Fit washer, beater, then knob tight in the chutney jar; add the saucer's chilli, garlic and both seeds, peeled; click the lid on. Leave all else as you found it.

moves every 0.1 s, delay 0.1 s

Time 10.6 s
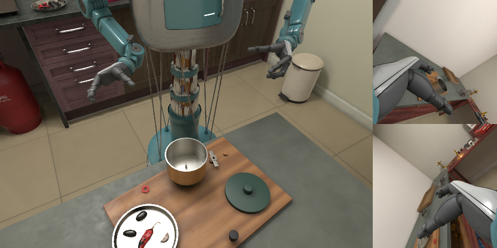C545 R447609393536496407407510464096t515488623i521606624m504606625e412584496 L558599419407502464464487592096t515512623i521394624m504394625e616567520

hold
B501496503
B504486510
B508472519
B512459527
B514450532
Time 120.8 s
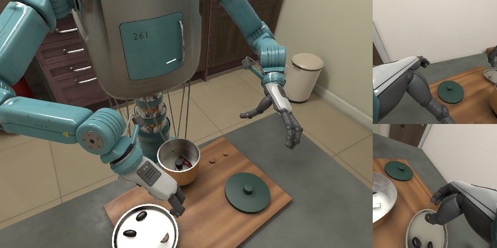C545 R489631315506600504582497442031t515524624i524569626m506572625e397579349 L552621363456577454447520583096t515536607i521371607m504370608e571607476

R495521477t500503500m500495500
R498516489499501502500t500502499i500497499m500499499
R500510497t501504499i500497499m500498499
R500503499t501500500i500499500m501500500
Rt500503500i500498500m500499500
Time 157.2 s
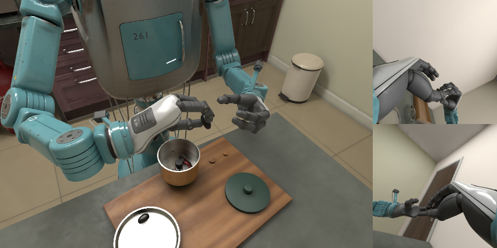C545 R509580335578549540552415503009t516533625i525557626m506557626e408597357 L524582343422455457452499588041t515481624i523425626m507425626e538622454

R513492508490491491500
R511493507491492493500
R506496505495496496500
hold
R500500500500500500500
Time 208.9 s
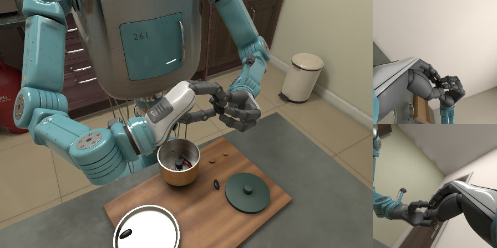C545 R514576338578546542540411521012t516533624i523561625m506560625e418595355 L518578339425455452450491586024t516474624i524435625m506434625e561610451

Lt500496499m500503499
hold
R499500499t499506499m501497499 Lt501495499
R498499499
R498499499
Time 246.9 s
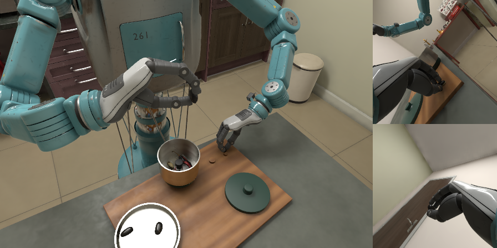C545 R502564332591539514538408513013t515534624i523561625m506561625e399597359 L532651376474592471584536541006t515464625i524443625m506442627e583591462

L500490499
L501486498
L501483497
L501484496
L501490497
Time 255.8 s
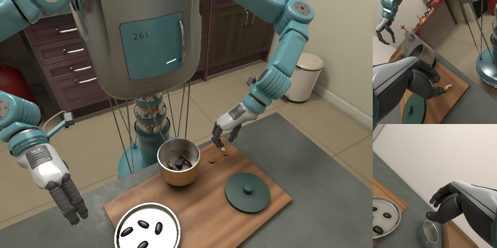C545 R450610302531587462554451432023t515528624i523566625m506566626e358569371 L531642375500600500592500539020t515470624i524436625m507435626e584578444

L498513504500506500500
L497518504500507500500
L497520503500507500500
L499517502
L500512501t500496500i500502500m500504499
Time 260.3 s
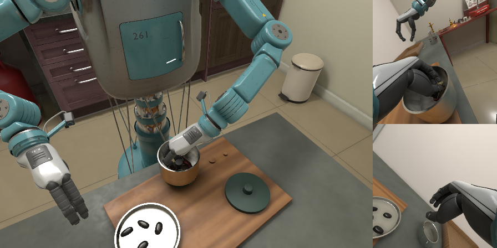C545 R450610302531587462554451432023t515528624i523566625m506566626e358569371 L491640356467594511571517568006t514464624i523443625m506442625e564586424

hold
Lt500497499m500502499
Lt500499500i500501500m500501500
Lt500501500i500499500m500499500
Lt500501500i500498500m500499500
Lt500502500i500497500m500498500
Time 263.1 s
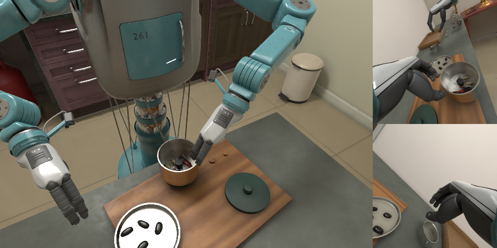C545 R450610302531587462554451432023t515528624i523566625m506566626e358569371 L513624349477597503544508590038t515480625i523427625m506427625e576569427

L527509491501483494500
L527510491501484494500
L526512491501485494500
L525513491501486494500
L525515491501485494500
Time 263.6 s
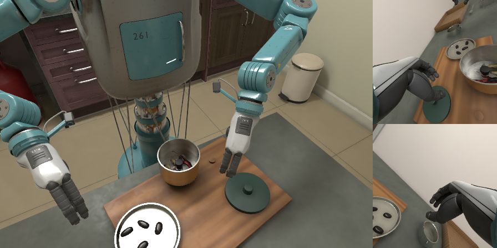C545 R450610302531587462554451432023t515528624i523566625m506566626e358569371 L528628343489599500515502599038t515480625i523427625m506427625e577569428

L526517491501485494500
L525519492501486495500e494505495
L522519493501487495500
L514517495500491496500
L505514498
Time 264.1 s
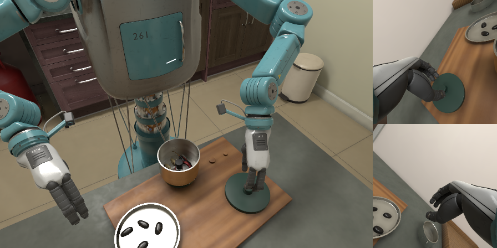C545 R450610302531587461554451432023t515528624i523566625m506566626e358569371 L542638339498600500488500599038t515480625i523427625m506427625e574572426

L501508500
L500503500500500500500
hold
hold
L500504500
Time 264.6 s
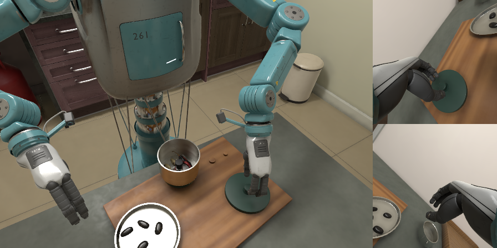C545 R450610302531587462554451432023t515528624i523566625m506566626e358569371 L543642338500600500485500599038t515480625i523427625m506427625e573574425

L500509500
L500512499
L499514499
L499512500
L499508500
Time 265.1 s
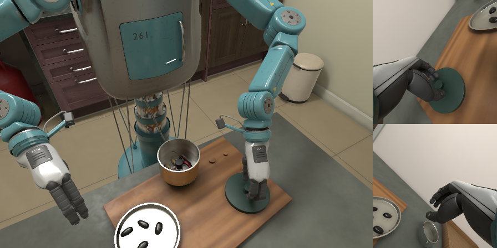C545 R450610302531587462554451432023t515528624i523566625m506566626e358569371 L543647338500600500485500599038t515480625i523427625m506427625e571577425

L500504500
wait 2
Lt500496500i500502500m500503500
Lt500494500i500504500m500505500
Lt500494500m500505500
Lt500495500i500504500m500505500
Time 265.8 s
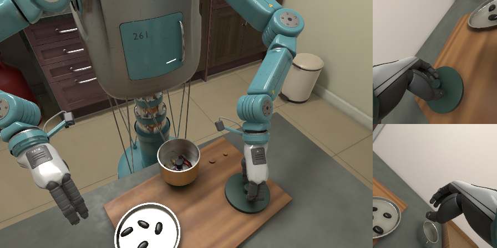C545 R450610302531587462554451432023t515528624i523566625m506566626e358569371 L543649338500600500485500599033t515477625i523429625m506429625e570578425

Lt500495500i500504500m500505500
Lt500495500i500504500m500505500
Lt500495500i500504500m500505500
Lt500495500i500504500m500505500
Lt500500499i500504500m500500499
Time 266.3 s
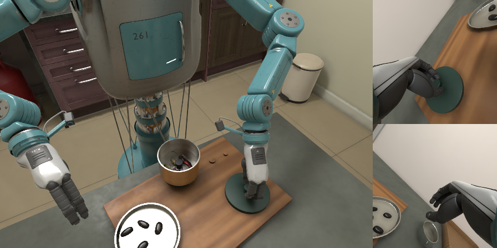C545 R450610302531587462554451432023t515528624i523566625m506566626e358569371 L543649338500600500485500599019t515470625i523435625m506436626e570578425

Lt500501499i500504500m500500499
Lt500493499i500501500m500504499
Lt501483496i499504499m500509498
Lt502477493i499506497m499511496
Lt502480493i499507497
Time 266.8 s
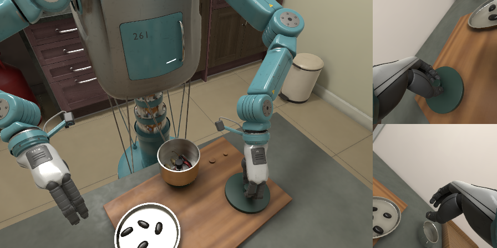C545 R450610302531587462554451432023t515528624i523566625m506566626e358569371 L543649338500600500485500599016t515469625i524437625m507437626e570578425

Lt502480493i499508497m499512495
hold
hold
hold
L497493501
L492483503
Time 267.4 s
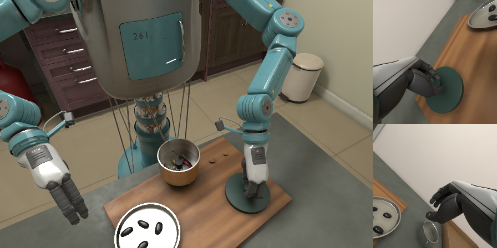C545 R450610302531587462554451432023t515528624i523566625m506566626e358569371 L543648338500600500485500599015t515467625i524438625m506437626e570578425

L486469504e506484498
L482459505e507478497
L480453506t501480493m500513495
L477454507t502477492i499509497m500514494
L473463508t502475490i498511497m500515493
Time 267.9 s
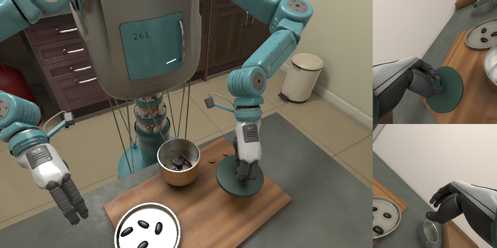C545 R450610302531587462554451432023t515528624i523566625m506566626e358569371 L534629341500600500485500599015t515467624i524438625m506437626e574570424

L468474510t502474490m499516493
L462487512t502477491i498509497m499515493
L458496513t501481494i499507498m499513495e485499485
L456501513e482501484
L457501513e479503484
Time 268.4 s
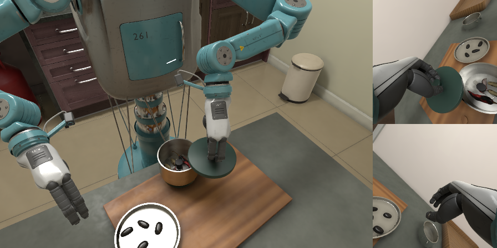C545 R450610303531587462554451432023t515528624i523566625m506566626e358570370 L515619347500600500485500599015t515467625i524438625m507437626e569566419

L458501513e478504485
L462502512t501480493i498508497m499513494
L473506509t501481493
L486508504
L495506502i499507498
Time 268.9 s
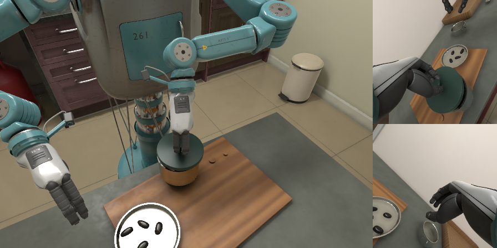C545 R450610302531587462554451432023t515528624i523566625m506566626e358569371 L496621353500600500485500599015t515467625i523438625m506437626e559568412

Lt501481494
hold
hold
L500504499
L500508500
L500509500
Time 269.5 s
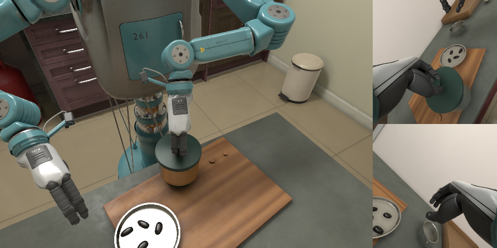C545 R450610302531587462554451432023t515528624i523566625m506566626e358569371 L495623353500600500485500599015t515467625i524438625m506437626e557569411

L501508500
L500507500
L500507500
L500508500t502478492i499508497m500513494
L500510500t502475490i499508497m500514494
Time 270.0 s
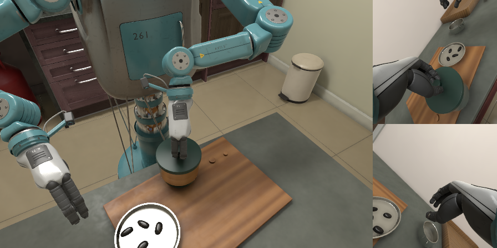C545 R450610303531587461554451432023t515528624i523566625m506566626e358569371 L495627353500600500485500599015t515469625i523439625m506438625e557572412

L500513500t502472489i499509497m500515493
L500516500t503471489i498509497m499513495
hold
hold
hold
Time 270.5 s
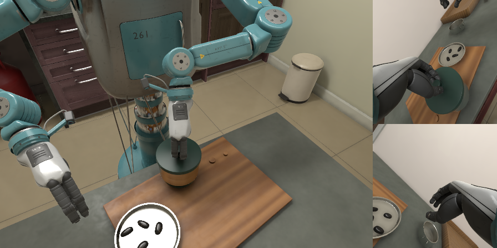C545 R450610303531587461554451432023t515528624i523566625m506566626e358569371 L495627353500600499485501599014t515469625i523440624m505438625e557572412

hold
L501512500
L501509500
L501506500
L501502500
L500499500e500495499
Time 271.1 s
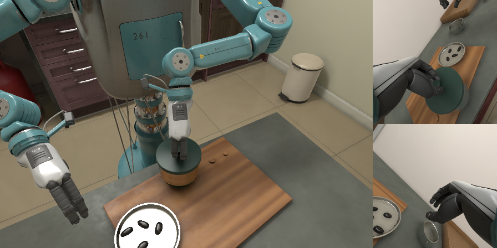C545 R450610303531587461554451432023t515528624i523566625m506566626e358570371 L495627353500600500486500599014t515469625i523440625m505438625e557572412

L500496500
Lt502476491i499509497m500513495
L500497500t502475490i499511496m500515493
Lt502474490
hold
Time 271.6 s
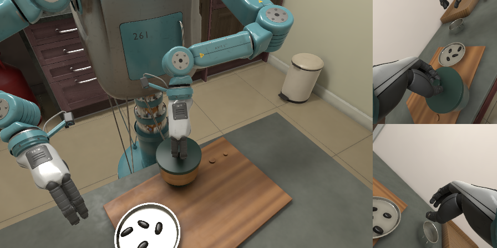C545 R450610302531587461554451432023t515528624i523566625m506566626e358569371 L495626353500600500485500599014t515467625i524439625m506437626e557571412

hold
hold
hold
L500501500
L500504500t501480493i498509497m500512495
Lt500493498i499503499m500504498
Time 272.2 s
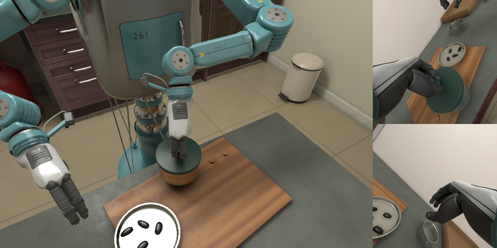C545 R450610302531587462554451432023t515528624i523566625m506566626e358569371 L496626353500600500485500599014t515467625i524439625m506437626e557571412

Lt500501500i500499500m500499500
Li500498500m500498500
Lt500501500i500498500m500497500
Lt500501499i500497500m500497500
Lt500505499i500494500m500495500
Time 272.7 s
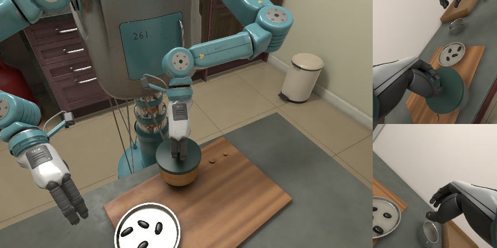C545 R450610302531587462554451432023t515528624i523566625m506566626e358569371 L495627353500600500485500599019t515470625i524437625m506436626e557571412

Lt500510499i500491500m500492500
Li500493500m500494500
Lt500505500
L500499500t500500501
L500493500
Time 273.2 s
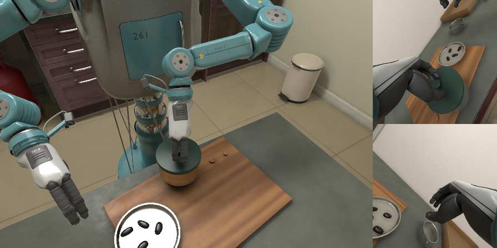C545 R450610302531587462554451432023t515528624i523566625m506566626e358569371 L496627353500600500485500599037t515480624i524428625m506428626e557571412

L501485500t500499500
L503476500499500500500
L508469501497499500500
L519471502494498499500
L530475503491498498500e525486514
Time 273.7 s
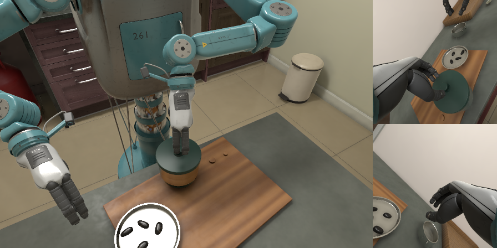C545 R450610302531587462554451432023t515528624i523566625m506566626e358569371 L497617353500600498485502599036t515479624i524428625m506428626e560567412

L538479504488497497500e530488520
L541482504486496497500e531492525
L539484504487497497500
L535486504489497498500
L527490502491497498500
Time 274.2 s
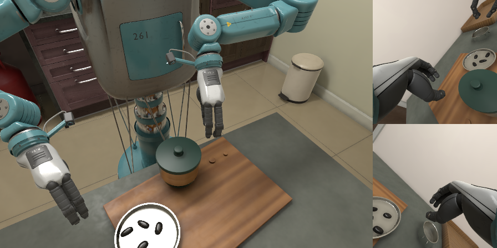C545 R450610302531587461554451432023t515528624i523566625m506566626e358569371 L517606354505597476480525595036t515479624i524428625m506428626e575562423

L518493501494498499500
L509497501497499499500
hold
L500500500
hold
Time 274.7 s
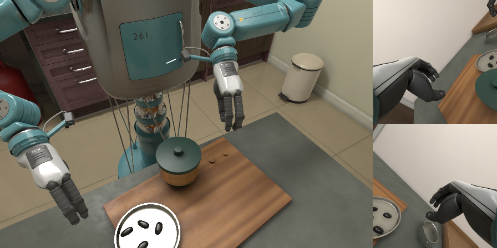C545 R450610302531587462554451432023t515528624i523566625m506566626e358569371 L525602355508594467478534591036t515479624i524428625m506428626e580562430

hold
hold
hold
hold
hold
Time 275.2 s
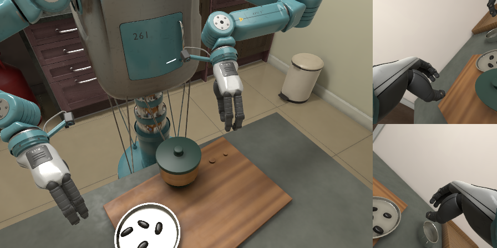C545 R450610302531587462554451432023t515528624i523566625m506566626e358569371 L525602355508594467478534591036t515479624i524428625m506428626e580562430

hold
hold
hold
hold
hold
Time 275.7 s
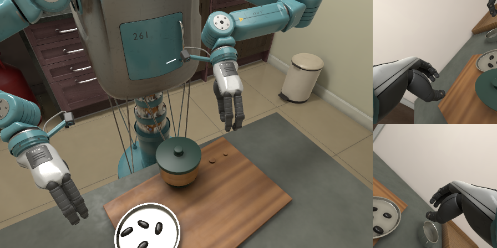C545 R450610302531587462554451432023t515528624i523566625m506566626e358569371 L525602355508594467478534591036t515479624i524428625m506428626e580562430

done
